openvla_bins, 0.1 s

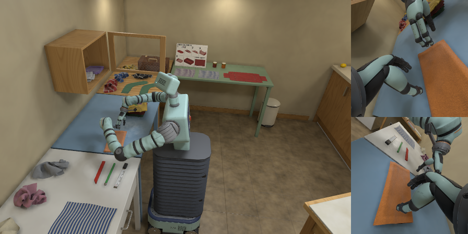R -425 72 1958, -9 87 48, -43 40 -81, 54, tips 13 6 105, 18 72 105, 3 73 105. L -510 124 1867, -8 80 59, 36 58 -73, 54, tips 13 -6 105, 18 -73 105, 3 -72 105. Base. Camera 1227, 5 -84 -54

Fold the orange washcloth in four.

128 132 126 129 122 124 173 128 128 128 128 128 128 128 128 128 128 129 131 127 132 130 173 128 128 128 128 128 128 128 128 128 128 128 128
